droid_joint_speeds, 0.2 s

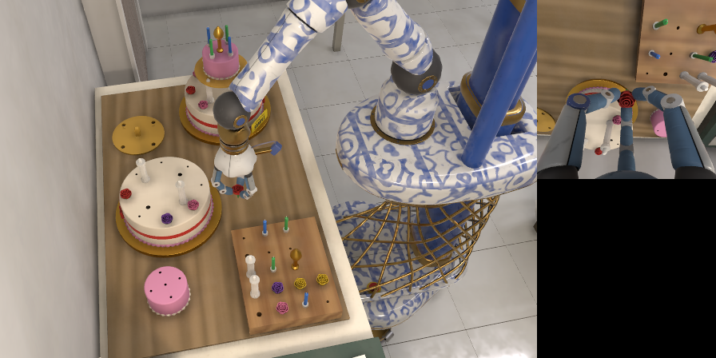R joints -9 30 8 105 -5 45 -44, 497 119 173, 0 0 -100, 46 89 0, 20, tips 0 -18 146, 16 9 146, -16 9 146. Torso joints 533. Base. Camera 580 899 1217, -12 -60 -79, -98 19 0

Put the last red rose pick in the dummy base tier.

[0.38, 0.15, 0.27, -0.24, -0.19, 0.15, -1.19, 0.96, 0.000, 0.000, 0.000, 0.000, 0.000, 0.000, 0.000, 0.000, 0.000, 0.000, 0.000, 0.000, 0.00]
